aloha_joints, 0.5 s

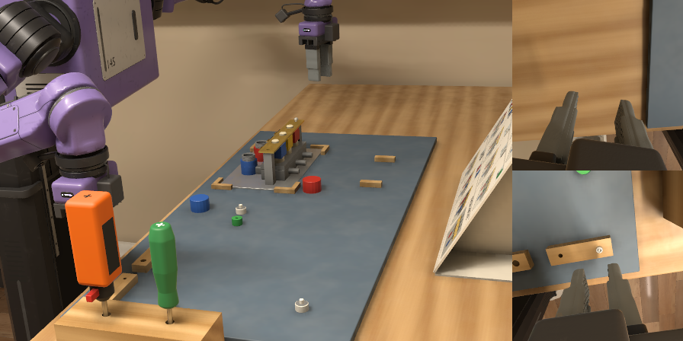R joints 136 130 54 126 -60 -137 57, 290 -498 85, 0 1 -100, -6 -100 -1, 22. L joints 75 84 106 115 -54 -111 47, 429 384 128, 0 0 -100, -34 -94 1, 40. Torso joints 742. Base. Camera 807 -1419 558, -27 90 -34, 96 27 -7
[1.304, 1.470, 1.848, 2.014, -0.951, -1.944, 0.827, 0.42, 2.376, 2.269, 0.934, 2.202, -1.043, -2.389, 0.998, 0.23, 0.742, 0.000, 0.000, 0.000]

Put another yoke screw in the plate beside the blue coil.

[1.305, 1.470, 1.849, 2.015, -0.949, -1.946, 0.829, 0.42, 2.368, 2.292, 0.901, 2.188, -1.134, -2.324, 0.927, 0.23, 0.741, 0.000, 0.000, 0.000]
